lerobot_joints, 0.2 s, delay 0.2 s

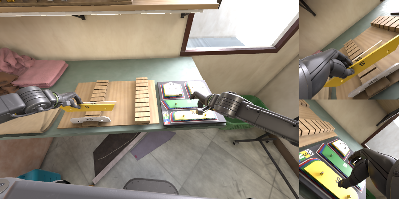R joints 53 64 -70 126 32 -59 59, 491 -191 112, 15 5 -99, 96 21 16, 65, tips 12 1 104, 17 78 106, 3 79 105, -10 78 102, -23 80 90. L joints 38 94 -58 124 -127 41 -121, 436 376 115, 2 -13 -99, -99 -14 -1, 0, tips 13 -34 104, 21 -45 105, 5 -45 105, -8 -34 50, -18 -33 45. Torso joints 717. Base. Head 4 51. Camera 128 7 582, 63 5 -78, 8 -100 0
{"right_j1.pos": 53.2, "right_j2.pos": 63.6, "right_j3.pos": -70.0, "right_j4.pos": 126.4, "right_j5.pos": 32.0, "right_j6.pos": -59.1, "right_j7.pos": 59.2, "right_grip.pos": 81, "right_thumb_x.pos": 12.2, "right_thumb_y.pos": 0.6, "right_thumb_z.pos": 104.5, "right_index_x.pos": 17.4, "right_index_y.pos": 78.1, "right_index_z.pos": 105.5, "right_middle_x.pos": 3.4, "right_middle_y.pos": 78.7, "right_middle_z.pos": 105.0, "right_ring_x.pos": -10.5, "right_ring_y.pos": 78.5, "right_ring_z.pos": 102.1, "right_little_x.pos": -22.9, "right_little_y.pos": 79.7, "right_little_z.pos": 89.9, "left_j1.pos": 37.7, "left_j2.pos": 94.1, "left_j3.pos": -57.8, "left_j4.pos": 123.5, "left_j5.pos": -126.6, "left_j6.pos": 40.8, "left_j7.pos": -121.4, "left_grip.pos": 0, "left_thumb_x.pos": 12.7, "left_thumb_y.pos": -33.6, "left_thumb_z.pos": 104.4, "left_index_x.pos": 20.8, "left_index_y.pos": -45.1, "left_index_z.pos": 105.4, "left_middle_x.pos": 4.7, "left_middle_y.pos": -45.3, "left_middle_z.pos": 104.7, "left_ring_x.pos": -8.2, "left_ring_y.pos": -33.6, "left_ring_z.pos": 49.7, "left_little_x.pos": -17.8, "left_little_y.pos": -32.8, "left_little_z.pos": 44.6, "t1.pos": 717.5, "forward.pos": 0.0, "left.pos": 0.0, "turn_left.pos": 0.0, "pan.pos": 4.4, "tilt.pos": 51.0}

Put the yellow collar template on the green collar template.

{"right_j1.pos": 49.6, "right_j2.pos": 60.1, "right_j3.pos": -72.3, "right_j4.pos": 130.4, "right_j5.pos": 6.4, "right_j6.pos": -59.8, "right_j7.pos": 63.2, "right_grip.pos": 82, "right_thumb_x.pos": 12.2, "right_thumb_y.pos": 0.3, "right_thumb_z.pos": 104.5, "right_index_x.pos": 17.4, "right_index_y.pos": 78.4, "right_index_z.pos": 105.5, "right_middle_x.pos": 3.4, "right_middle_y.pos": 79.2, "right_middle_z.pos": 105.0, "right_ring_x.pos": -10.4, "right_ring_y.pos": 78.7, "right_ring_z.pos": 102.1, "right_little_x.pos": -22.9, "right_little_y.pos": 80.1, "right_little_z.pos": 90.0, "left_j1.pos": 44.2, "left_j2.pos": 81.2, "left_j3.pos": -49.9, "left_j4.pos": 122.9, "left_j5.pos": -115.7, "left_j6.pos": 55.0, "left_j7.pos": -120.7, "left_grip.pos": 0, "left_thumb_x.pos": 14.1, "left_thumb_y.pos": -49.7, "left_thumb_z.pos": 98.1, "left_index_x.pos": 18.3, "left_index_y.pos": -37.0, "left_index_z.pos": 101.4, "left_middle_x.pos": 4.4, "left_middle_y.pos": -37.6, "left_middle_z.pos": 100.9, "left_ring_x.pos": -8.2, "left_ring_y.pos": -34.6, "left_ring_z.pos": 47.7, "left_little_x.pos": -17.8, "left_little_y.pos": -33.8, "left_little_z.pos": 43.6, "t1.pos": 718.6, "forward.pos": 0.0, "left.pos": -0.1, "turn_left.pos": 0.0, "pan.pos": 4.5, "tilt.pos": 51.0}
